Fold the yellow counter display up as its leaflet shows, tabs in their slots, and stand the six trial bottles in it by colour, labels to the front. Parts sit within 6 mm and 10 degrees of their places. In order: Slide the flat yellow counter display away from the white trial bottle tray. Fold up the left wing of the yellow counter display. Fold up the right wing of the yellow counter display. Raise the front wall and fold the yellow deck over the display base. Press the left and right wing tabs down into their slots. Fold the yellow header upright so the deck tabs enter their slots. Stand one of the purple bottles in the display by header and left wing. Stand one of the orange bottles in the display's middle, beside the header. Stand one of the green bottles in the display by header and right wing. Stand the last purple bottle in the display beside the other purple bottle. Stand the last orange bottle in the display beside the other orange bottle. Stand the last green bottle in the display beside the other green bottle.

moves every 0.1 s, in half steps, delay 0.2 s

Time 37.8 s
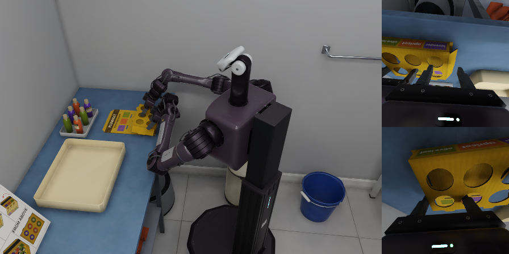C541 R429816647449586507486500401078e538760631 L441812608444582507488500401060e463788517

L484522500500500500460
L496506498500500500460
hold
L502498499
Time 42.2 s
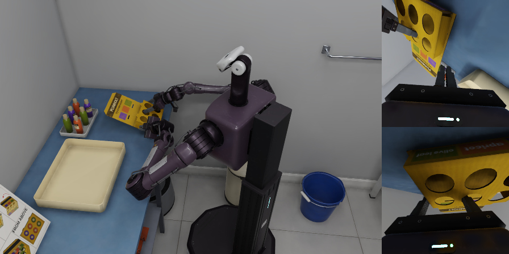C541 R434808646413547511487498401077e572775636 L430799590437547561480567428000e448774468

R518482498504500526500 L458482488513516487500e508478455
R520484497504500526500 L459480502507516481500e493480488
R521486496502500527500 L457478514499514475500e482490520
R522486498502500527500 L458478519495514473500
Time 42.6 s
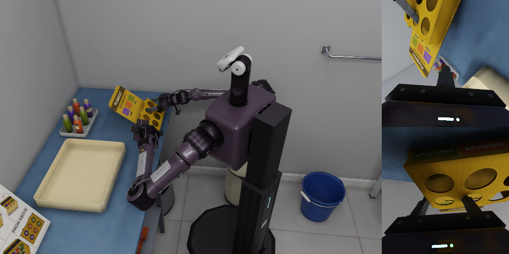C541 R438804645405530512487498401077e580779635 L420795589450546573479576438000e450770458

R516488500503500520500 L454474528492516465500
R508492498 L445466541488518453500
L447460551484518451500
L458462558484516456500e452444640
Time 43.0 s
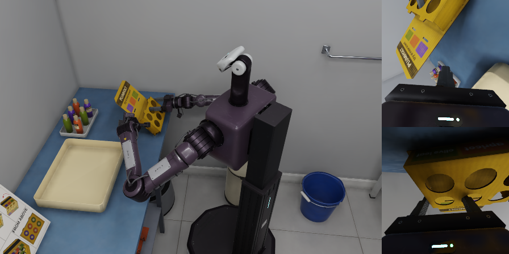C541 R441802645402516512487498401077e585781633 L406788597478563575496576435000e443769473

L479468562487512468500e468438616
L500480561
L509492546
L507498519
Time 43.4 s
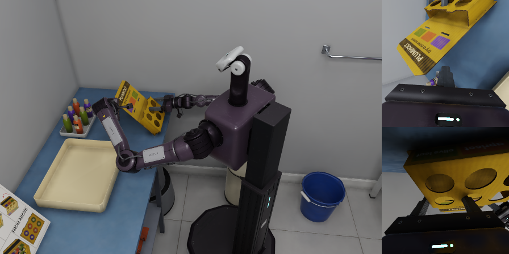C541 R441802645402517512487498401077e585781633 L402783610496570571505571430000e436759498

R500498493
hold
L500502500500500500500
hold
